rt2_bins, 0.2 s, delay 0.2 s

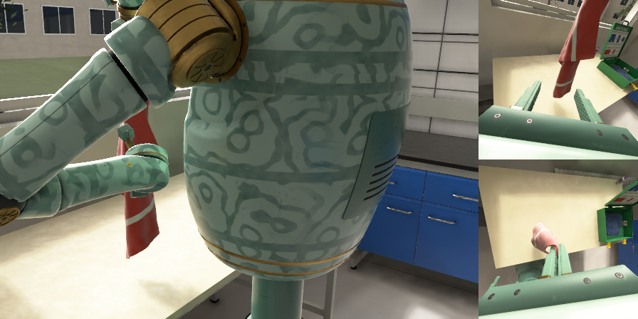R 517 -133 600, 29 -32 -90, 12 -92 36, 3. L 366 34 362, 78 -50 -38, -54 -84 1, 65. Base. Camera -388 700 684, 55 -79 -27, -82 -58 3

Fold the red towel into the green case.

0 128 129 128 130 128 114 255 128 128 128 128 128 128 104 128 128 128
